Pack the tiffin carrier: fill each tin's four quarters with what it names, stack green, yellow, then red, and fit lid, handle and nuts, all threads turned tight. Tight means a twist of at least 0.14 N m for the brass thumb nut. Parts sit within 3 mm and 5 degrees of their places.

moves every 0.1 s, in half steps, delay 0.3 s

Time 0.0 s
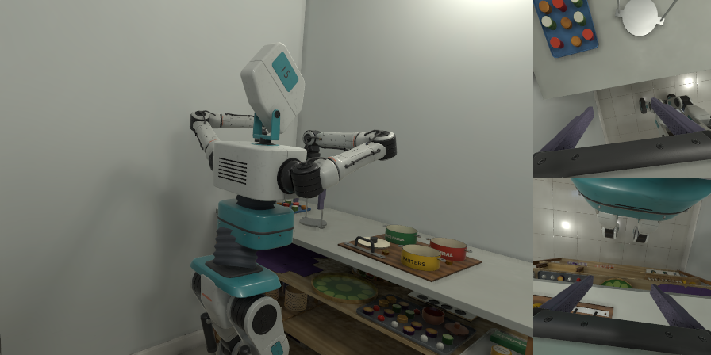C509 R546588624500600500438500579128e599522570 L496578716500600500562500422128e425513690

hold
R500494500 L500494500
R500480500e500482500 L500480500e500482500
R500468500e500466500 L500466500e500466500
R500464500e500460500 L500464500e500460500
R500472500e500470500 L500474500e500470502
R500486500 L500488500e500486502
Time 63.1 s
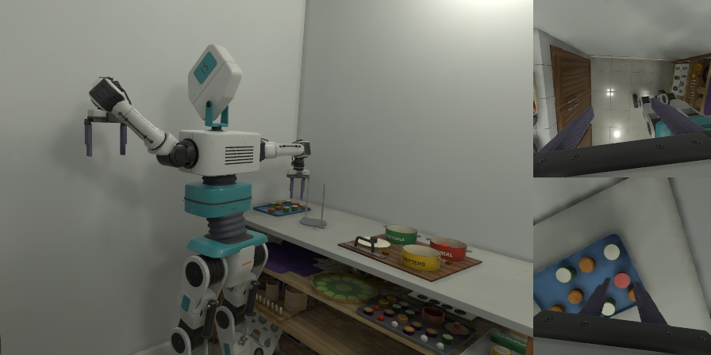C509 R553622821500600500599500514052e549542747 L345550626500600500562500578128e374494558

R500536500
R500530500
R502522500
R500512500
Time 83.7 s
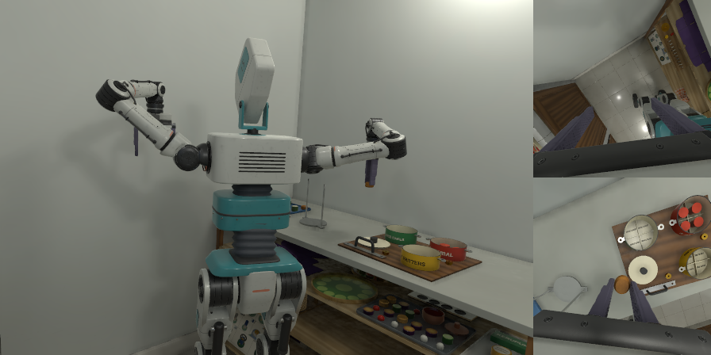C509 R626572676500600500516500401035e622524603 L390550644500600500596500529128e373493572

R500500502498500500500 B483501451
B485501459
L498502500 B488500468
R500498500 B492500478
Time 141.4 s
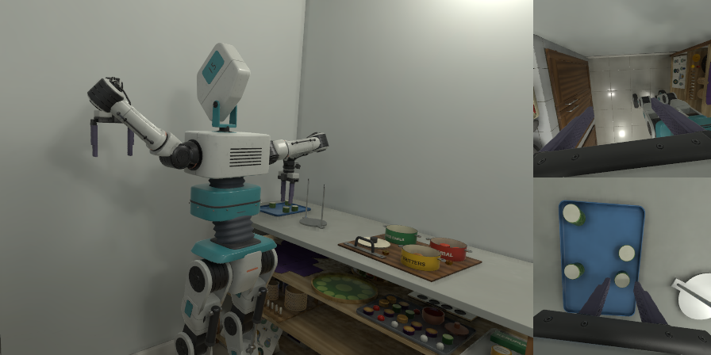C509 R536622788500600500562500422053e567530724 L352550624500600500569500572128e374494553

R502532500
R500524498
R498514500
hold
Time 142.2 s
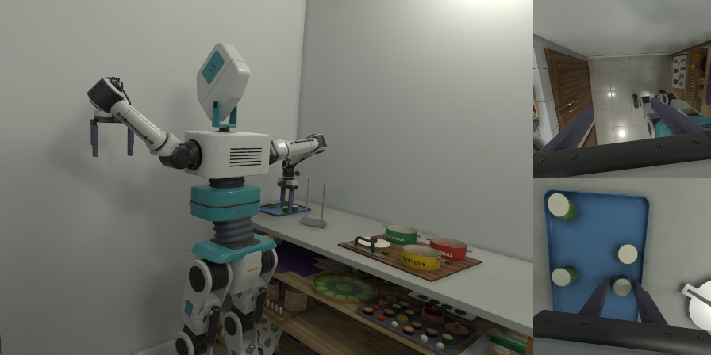C509 R536633789500600500562500421053e565532727 L352550624500600500569500572128e374494553

hold
R500498500
R500490500
R500478500
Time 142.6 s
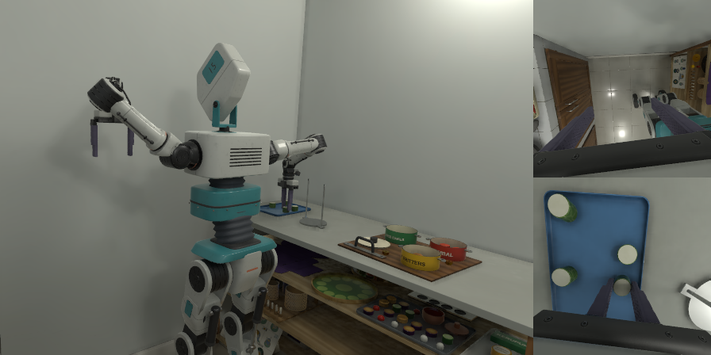C509 R536632789500600500562500421037e565532727 L352550624500600500569500572128e374494553

R498464500
R504452501
R527444507500504500500
R554446513500510500500
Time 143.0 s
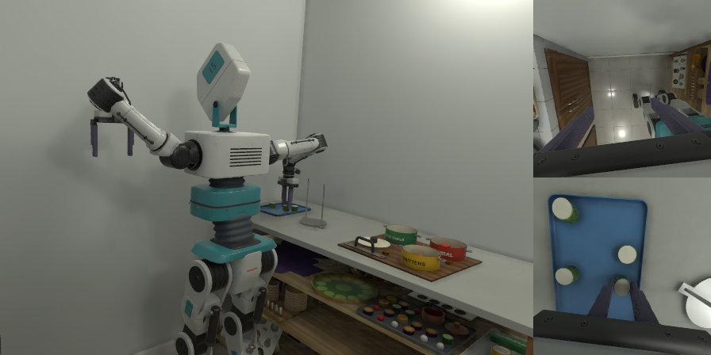C509 R536629789500600500562500421035e566531726 L352550624500600500569500572128e374494553

R576458519500512500500e510498486
R585472521500512500500
R589482522500512500500
R589486522499512498500
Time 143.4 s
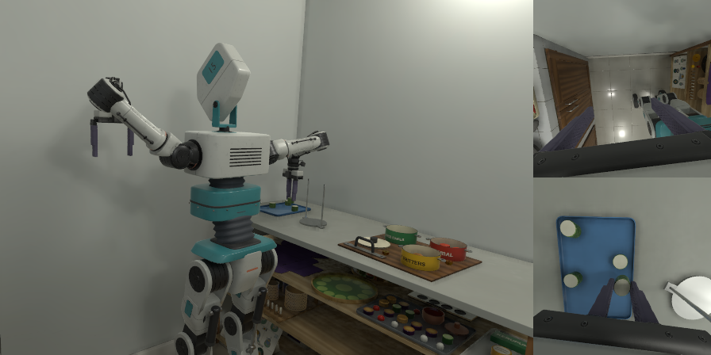C509 R545617791500600500558500418035e568528723 L352550624500600500569500572128e374494553

R584486520499512498500
R573488520500510498500
R556492514500508498500
R537494509
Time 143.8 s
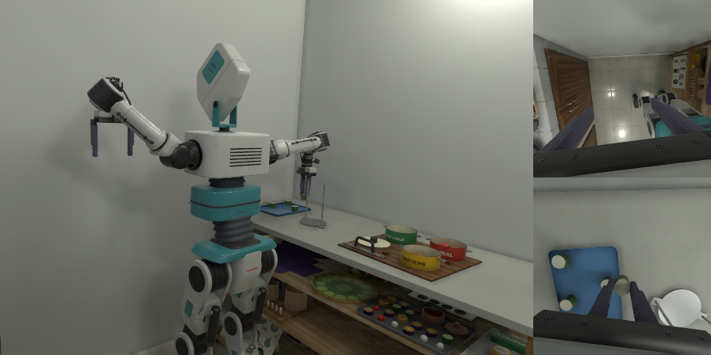C509 R564613796500600499550499413035e568529722 L352550624500600500569500572128e374494553

R517496504500502498500
hold
hold
B500500499
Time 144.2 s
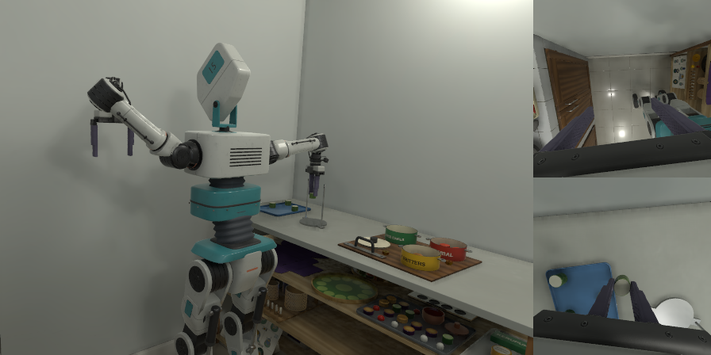C509 R575612798500600499546499411035e567531725 L352550624500600500569500572128e374494553

B497500493
B492500482
B486500468
R505500497 L502498500 B481501456
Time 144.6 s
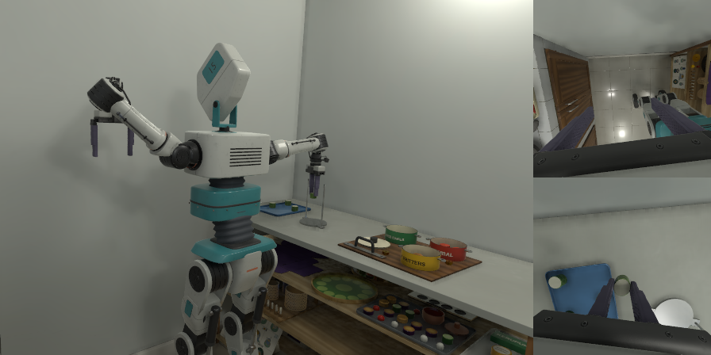C509 R576611798501600499545499411035e567531725 L352550625500600500569500572128e374494553

R505500497501502502500 B477501446
B474502438
L502500500 B472502431
R500500498 B470502427
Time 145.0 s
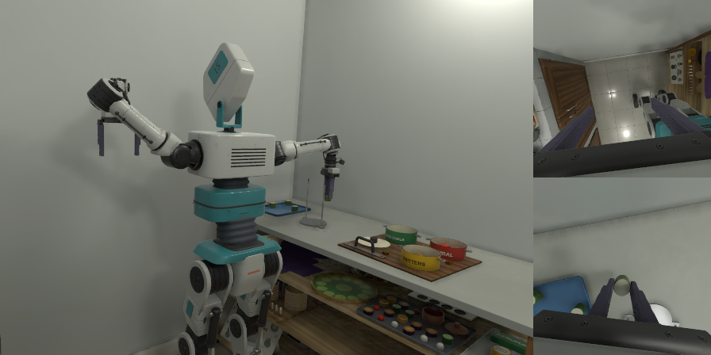C509 R599612780501600499535499406035e579531712 L357550633500600500577500564128e372494559

B470502427
B470502428
B471502432
B474502438
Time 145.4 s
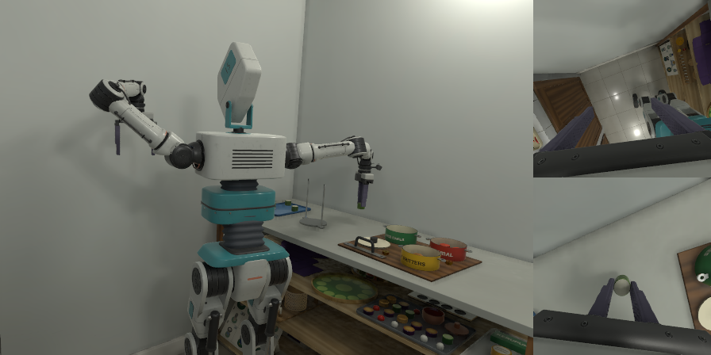C509 R637612739500600500513500401035e602531677 L369550648500600500589500546128e368494572

B478501446
B482501456
R499500504 B487500467
L498500500 B492500480
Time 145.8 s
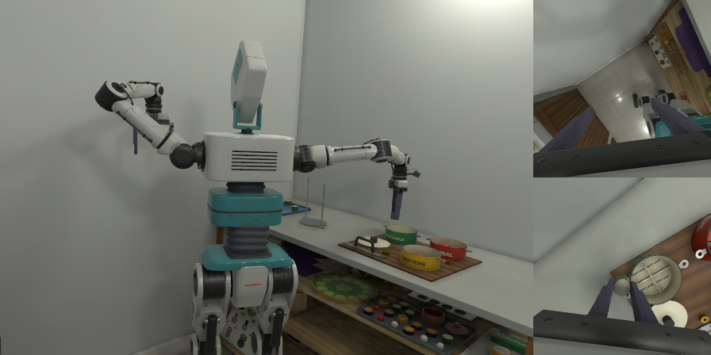C509 R664612693499600500493500400035e617531639 L383550658500600500596500527128e366494585

R499500504 L498502500
R497500505498498500500 L496502499
hold
hold
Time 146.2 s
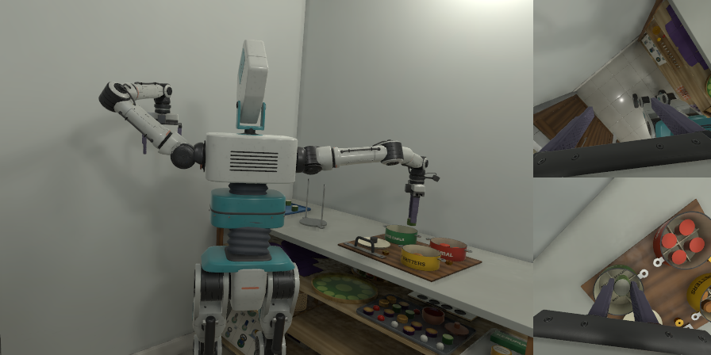C509 R673612673499600500484500401035e622531618 L390550662500600500598500518128e366494592

hold
R502516500
R502532500
R502544500
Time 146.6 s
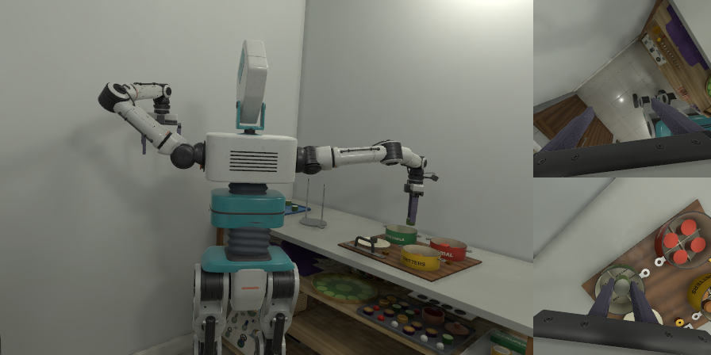C509 R672612674500600500485500401035e622531619 L389550662500600500598500519128e366494591

R502552500
R500554500
R500550500
R500540500
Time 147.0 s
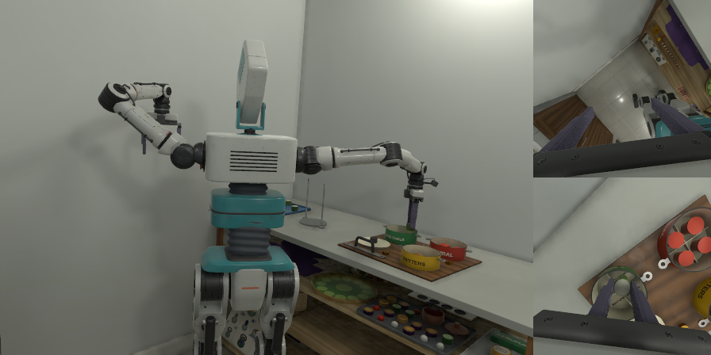C509 R672619674500600500485500401035e622532621 L389550662500600500598500519128e366494591

R500528500502498500509
R500514500
R500502500500500500500
hold
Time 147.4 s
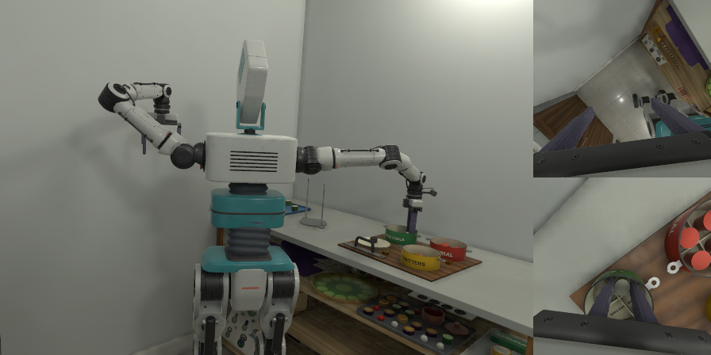C509 R672629674500600500485500401035e623535624 L389550662500600500598500519128e366494591

hold
R500500500
hold
hold
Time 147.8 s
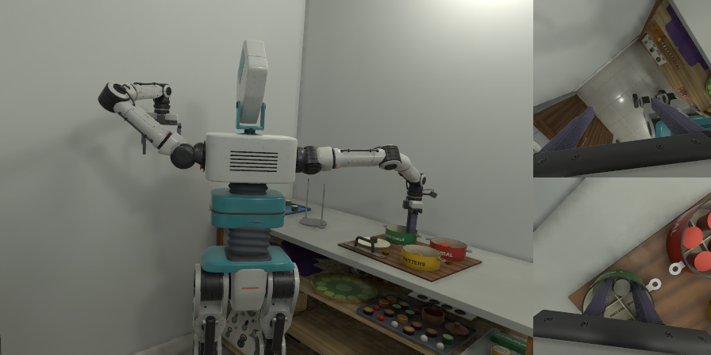C509 R672630674499600500485500401044e623536625 L389550662500600500598500519128e366494591

hold
hold
R500502502
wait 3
R500484500
R500466500
R500446500
R498434501500498500503
